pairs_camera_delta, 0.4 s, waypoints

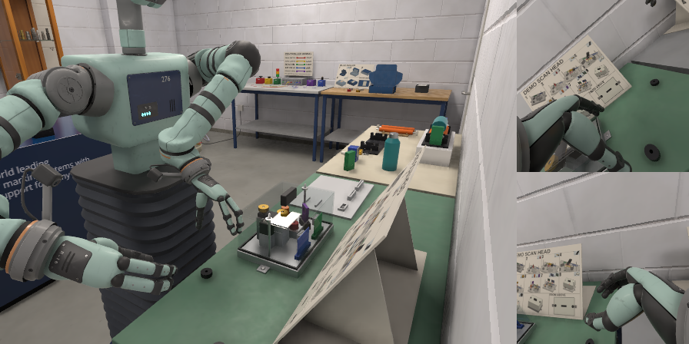R -130 121 412, 55 31 78, 75 22 -62, 35, tips 13 15 104, 20 63 105, 6 63 105. L -89 118 696, 8 98 17, -87 -1 49, 81, tips 13 10 103, 20 -87 105, 5 -90 105. Base. Camera 469, -2 -93 -36

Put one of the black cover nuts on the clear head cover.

R: position x=+0 y=+1 z=+0 grip=+1 thumb thumb_x=+0 thumb_y=+0 thumb_z=+0 index index_x=+0 index_y=+1 index_z=+0 middle middle_x=+0 middle_y=+0 middle_z=+0 | L: position x=-26 y=+39 z=-7 rotation rx=+12.1 ry=+16.1 rz=+7.7 thumb thumb_x=+0 thumb_y=+0 thumb_z=+0 index index_x=+0 index_y=-2 index_z=-1 middle middle_x=+0 middle_y=+0 middle_z=+0 | base forward=+0 left=+0 turn_left=+0.0
